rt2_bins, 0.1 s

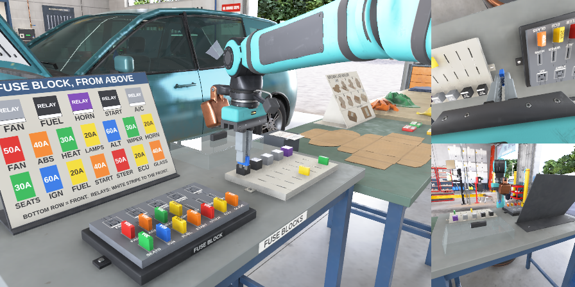R 464 -283 103, 0 -1 -100, 19 98 -1, 8. Camera 123 389 354, 51 -81 -28, -85 -53 1

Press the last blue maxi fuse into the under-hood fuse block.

0 132 147 128 128 128 128 255
